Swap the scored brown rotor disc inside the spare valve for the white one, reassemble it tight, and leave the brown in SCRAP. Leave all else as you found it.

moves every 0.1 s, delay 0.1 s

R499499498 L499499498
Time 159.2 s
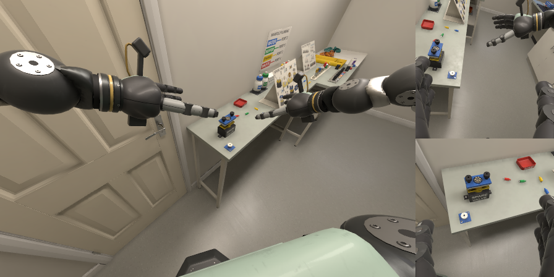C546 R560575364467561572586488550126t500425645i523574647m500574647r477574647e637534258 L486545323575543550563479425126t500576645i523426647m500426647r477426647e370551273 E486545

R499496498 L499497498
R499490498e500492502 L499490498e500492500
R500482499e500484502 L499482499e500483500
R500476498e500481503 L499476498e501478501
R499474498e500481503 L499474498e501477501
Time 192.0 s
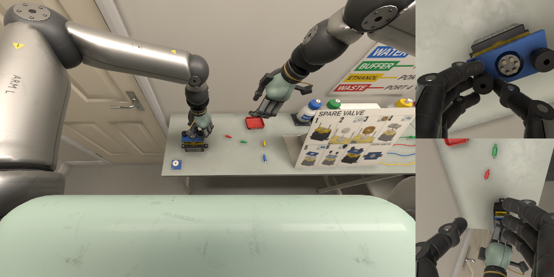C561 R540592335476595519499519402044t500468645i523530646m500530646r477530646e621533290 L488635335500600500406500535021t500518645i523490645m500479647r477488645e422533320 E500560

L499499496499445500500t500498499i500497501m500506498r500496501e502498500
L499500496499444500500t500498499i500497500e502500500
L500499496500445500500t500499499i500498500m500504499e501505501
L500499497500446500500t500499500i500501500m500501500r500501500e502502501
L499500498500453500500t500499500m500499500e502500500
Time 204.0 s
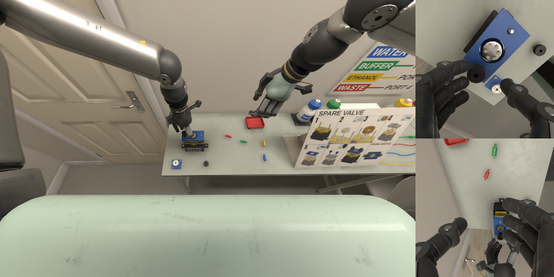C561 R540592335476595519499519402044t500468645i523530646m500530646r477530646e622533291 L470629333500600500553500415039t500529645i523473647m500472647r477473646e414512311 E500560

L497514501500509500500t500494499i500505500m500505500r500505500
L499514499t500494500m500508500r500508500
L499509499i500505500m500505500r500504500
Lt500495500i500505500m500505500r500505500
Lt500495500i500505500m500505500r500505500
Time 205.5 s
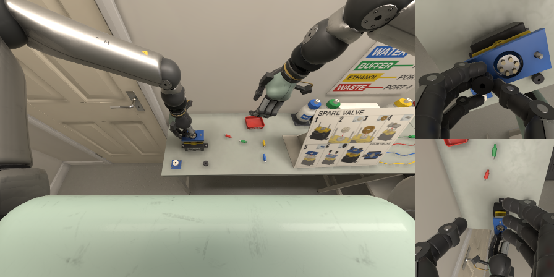C561 R540592336476595519499519402044t500468645i523530646m500530646r477530646e621533291 L469636334501600500593499464020t500516644i523493643m500479647r477494642e411521314 E500560

L496499501501446501500t500490496i500496501m500511497r500495502
L495499500500445500500t500492497i500495501m500509497r500495501
L495499500500445500500t500494498i500495502m500508498r500496501e494510501
L496499499500446501500m500509497r500497501e496507501
L496499499500446501500t500490496i500499500m500509497r500499500
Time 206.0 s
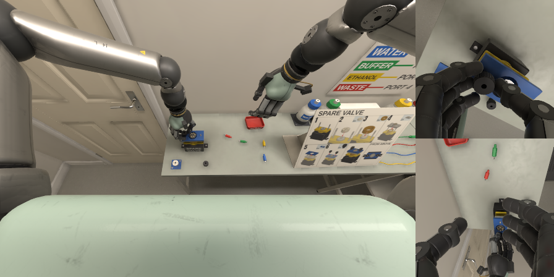C561 R539592335476595519499519402044t500468645i523530646m500530646r477530646e621533291 L469636334501600500580499560022t500519645i523488644m500480647r477487645e407527314 E500560

L496499499500445501500t500488496i500501499m500509497r500501500
L496499498500446501500
L496499498500446501500t500487495i500502500m500510497e497509501
L496499497500446501500e497508501
L496499497500446500500t500488496i500501500e496509500
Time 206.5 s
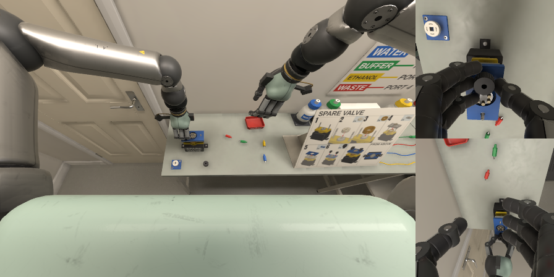C561 R540592335476595519499519402044t500468645i523530646m500530646r477530646e621533290 L469635334500600500491500600021t500519645i523488644m500480647r477487645e405532315 E500560

L497499496500447500500t500489496m500510497e499505500
L497499496500446501500t500491497i500499500m500510497r500499500e501497500
L498499496500446501500t500492497i500498500m500508497e501501501
L498499496500446500500t500493498i500498501m500508498r500498501e500507501
L498499496500446500500t500494498i500498501e500498500
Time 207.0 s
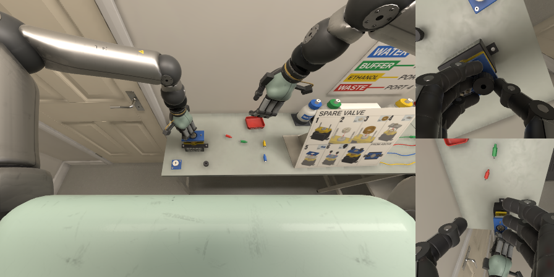C561 R540591335476595519498519402044t500468645i523530646m500530646r477530646e622533290 L469635335500600500411500546022t500519645i523488645m500479647r477487645e405534315 E500560

L499499496500446500500t500493497i500499500m500509497r500499500e501496500
L500499496500446500500t500493498m500510497e501506501
L500499497500446500500i500501500m500511497r500501500e502502501
L500499497500446500500t500492498e501496500
L500499497500447500500t500496499m500505499
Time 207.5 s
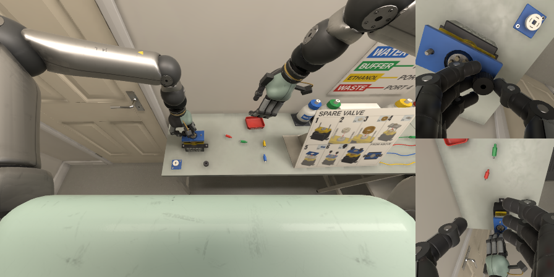C561 R540592335476595519499519402044t500468645i523530646m500530646r477530646e622533291 L469635334500600500414500449022t500518645i523487645m500479647r477486645e405534315 E500560

L500499498500447500500t500500499i500499500m500501500r500499500
L500499498500471500500t500501500m500499500
L500500498500514500500t500501500i500498500r500498500e503496501
L500500499500544500500t500501500i500498500m500499500r500498500
L500499499500553500500t500502500i500498500r500498500
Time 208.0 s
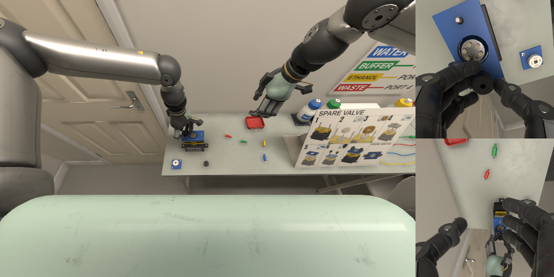C561 R540591335476595519499519402044t500468645i523530646m500530646r477530646e622533291 L469635334500600500461500408025t500520645i523486645m500477648r477486645e404535315 E500560

L500499499499554500500t500506500i500494500m500495499r500494500e504490500
L499499499499554500500t500507500i500492501r500492501
L499499499500554499500t500505500i500492501m500498499
L499500498500555499500m500501500r500495501e505489499
L499499499500554500500
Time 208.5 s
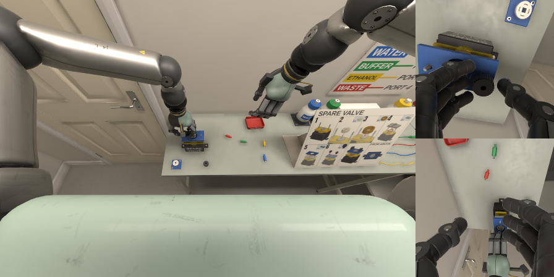C561 R540592335476595519499519402044t500468645i523530646m500530646r477530646e622533291 L469635334500600500400500494035t500526645i523478646m500473647r477478646e406530315 E500560

L499499499500554500500
L499499499500554500500e505489499
L499499499500554500500
L500499499500555500500
L500500498500554500500e506489499
